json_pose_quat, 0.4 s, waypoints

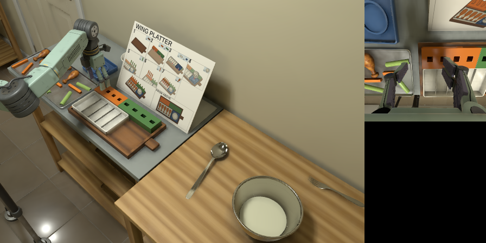R 628 -247 83, 0 0 -100, -2 -100 0, 80. Base. Camera 28 -1244 1035, 51 45 -74, 66 -75 0
{"arm": {"position": [0.628, -0.247, 0.083], "rotation": [0.001, 1.000, -0.008, -0.002], "gripper": 0.080}, "base": [0.000, 0.000, 0.000]}

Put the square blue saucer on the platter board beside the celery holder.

{"arm": {"position": [0.733, -0.117, 0.078], "rotation": [-0.001, 1.000, -0.024, -0.001]}}
